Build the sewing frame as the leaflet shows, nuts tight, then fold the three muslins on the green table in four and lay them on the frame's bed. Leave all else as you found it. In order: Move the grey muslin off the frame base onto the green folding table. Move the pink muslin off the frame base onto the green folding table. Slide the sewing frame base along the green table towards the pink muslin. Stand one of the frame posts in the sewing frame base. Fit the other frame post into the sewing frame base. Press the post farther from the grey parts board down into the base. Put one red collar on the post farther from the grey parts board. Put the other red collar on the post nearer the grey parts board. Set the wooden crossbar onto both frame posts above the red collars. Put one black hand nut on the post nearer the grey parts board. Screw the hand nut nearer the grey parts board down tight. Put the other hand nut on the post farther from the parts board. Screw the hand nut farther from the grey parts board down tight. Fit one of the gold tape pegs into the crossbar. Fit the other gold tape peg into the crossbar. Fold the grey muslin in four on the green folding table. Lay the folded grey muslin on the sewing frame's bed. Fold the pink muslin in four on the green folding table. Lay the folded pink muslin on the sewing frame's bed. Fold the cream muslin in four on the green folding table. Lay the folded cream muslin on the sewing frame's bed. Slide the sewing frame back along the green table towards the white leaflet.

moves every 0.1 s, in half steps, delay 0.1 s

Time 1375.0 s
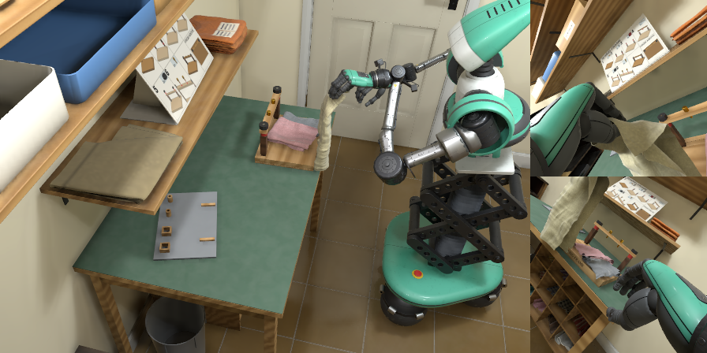C543 R606799693445582484421442477029t515525624i521569625m504569625r488569621l473571610e728748731 L560743623431572493572569507000t513463625i517450625m504452626r488453621l473451609e604772557

L469500507
L469500507
L469498507502498500500
L469500509
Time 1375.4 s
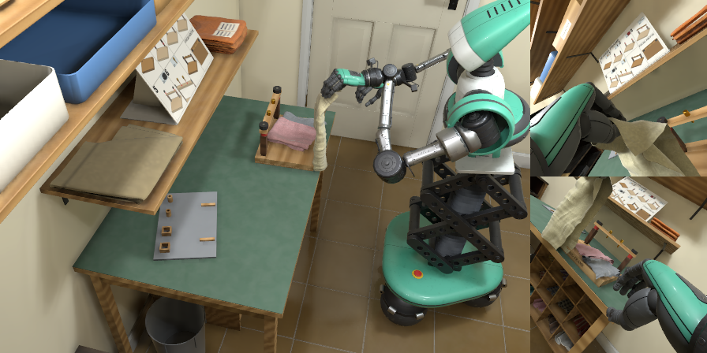C543 R606799693445582484421442477029t515525624i521569625m504569625r488569621l473571610e728748731 L553743625431572493572569507000t513463625i517450625m504452626r488453621l473451609e603771557

L469500509
L471500507
L471500507
L471500507
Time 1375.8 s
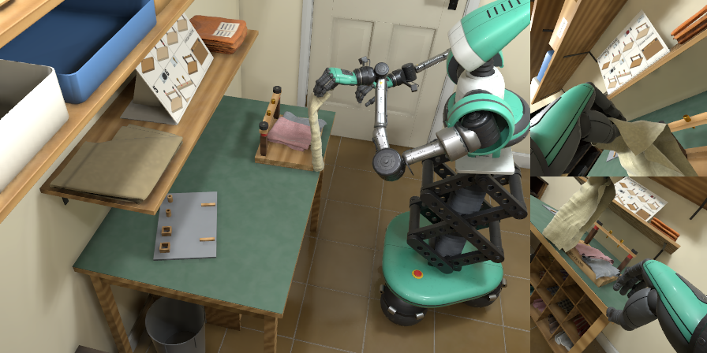C543 R606799693445582484421442477029t515525624i521569625m504569625r488569621l473571610e728748731 L547743627432572492572569508000t513463625i517450625m504452626r488453621l473451609e602770559

L471500507
L473502507
L477502506e496492499
L483500505
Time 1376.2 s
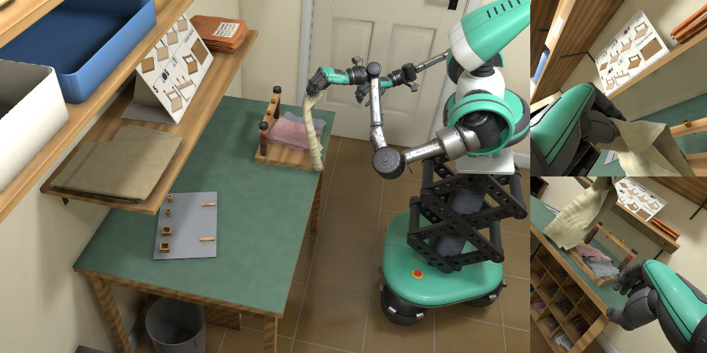C543 R606799693445582484421442477029t515525624i521569625m504569625r488569621l473571610e728748731 L541744628432573492572569508000t513463625i517450625m504452626r488453621l473451609e602769560

L488498502
L494500501
L498500500
hold
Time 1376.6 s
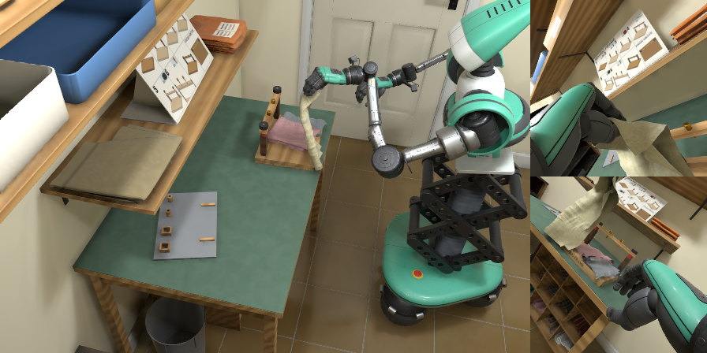C543 R606799693445582484421442477029t515525624i521569625m504569625r488569621l473571610e728748731 L539744629431572493572569508000t513463625i517450625m504452626r488453621l473451609e601768560

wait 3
L506496499500498502500
L512494498500494502500
L520492497500488500500
L524492496500486500500
